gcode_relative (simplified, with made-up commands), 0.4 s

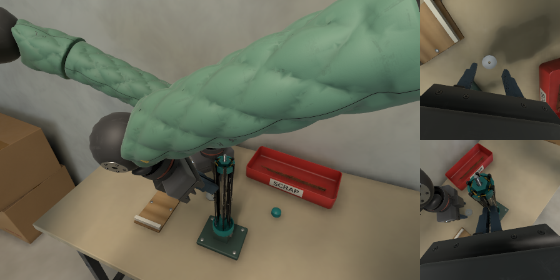R 572 77 952, 57 -34 -75, -52 -85 0, 4. L 701 159 796, 0 0 -100, 87 -50 0, 56. Camera 295 -122 1322, 65 46 -60, 57 -82 -2

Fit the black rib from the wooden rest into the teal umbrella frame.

T1 G91 G1 X1.9 Y-4.1 Z0.3 A0.5 B1.0 C6.5 S0.3
T2 G91 G1 X0.0 Y0.1 Z0.0
